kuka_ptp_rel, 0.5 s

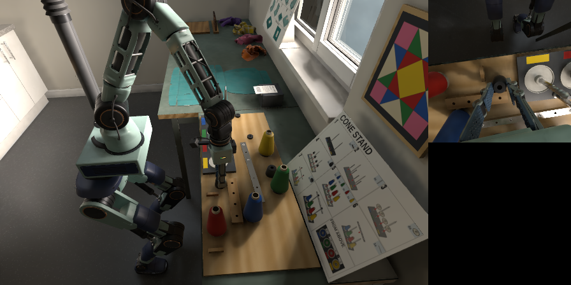R joints -14 26 -42 125 26 39 -53, 385 -147 51, -1 0 -100, -13 99 0, 35. Torso joints 276. Base. Camera 352 -696 727, 2 74 -67, 100 -6 -3

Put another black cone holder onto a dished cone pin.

PTP_REL {A1 -15.35, A2 -13.71, A3 -8.10, A4 -2.38, A5 -14.65, A6 11.86, A7 22.36}
GRIP(26.7)
